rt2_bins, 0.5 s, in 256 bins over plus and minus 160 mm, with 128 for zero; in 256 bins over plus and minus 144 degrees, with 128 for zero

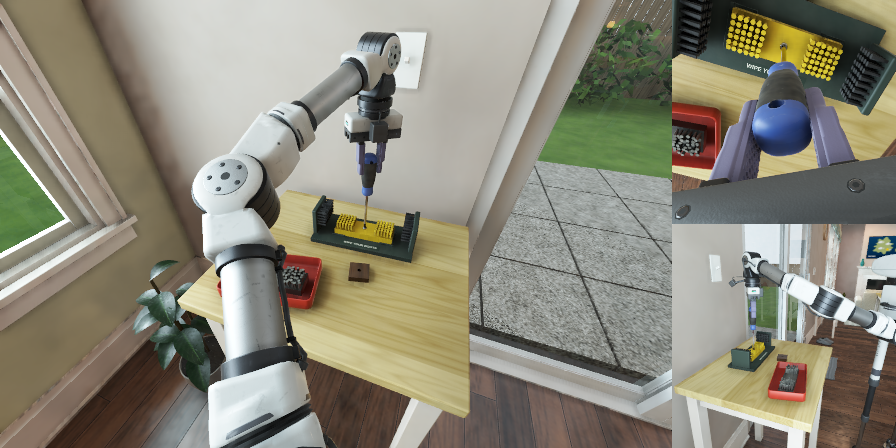R 790 -238 212, 0 -1 -100, -1 -100 1, 32. Base. Head -14 38. Camera 254 -21 502, 76 -19 -62, -25 -97 0

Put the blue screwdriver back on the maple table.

0 129 128 143 128 128 133 189 128 128 128 128 128
